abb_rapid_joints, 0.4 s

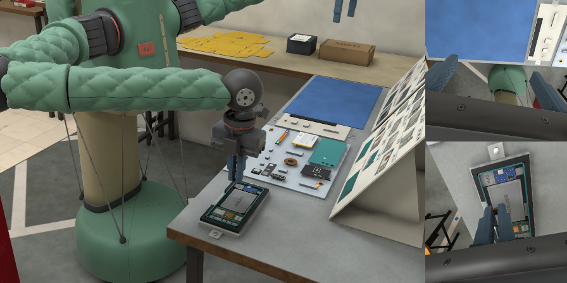R joints 100 61 -99 105 -85 89 -56, 758 -378 69, -1 1 -100, 99 16 -1, 8. L joints 119 56 -95 106 -69 104 -128, 694 315 317, 0 0 -100, 0 -100 0, 110. Torso joints 490. Camera 1212 -1103 600, -52 72 -46, 80 60 3
T_ROB_R: MoveAbsJ [100.4,60.7,-98.6,104.7,-84.7,89.0,-55.6], vmax, fine, tool0;
T_ROB_R: g_MoveTo 7.6;
T_ROB_L: MoveAbsJ [119.1,56.5,-94.7,106.5,-69.1,103.9,-128.1], vmax, fine, tool0;
T_ROB_L: g_MoveTo 110.0;
Set_torso [489.7];

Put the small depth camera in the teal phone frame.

T_ROB_R: MoveAbsJ [98.3,62.9,-98.1,97.7,-86.7,88.5,-65.1], vmax, fine, tool0;
T_ROB_R: g_MoveTo 7.0;
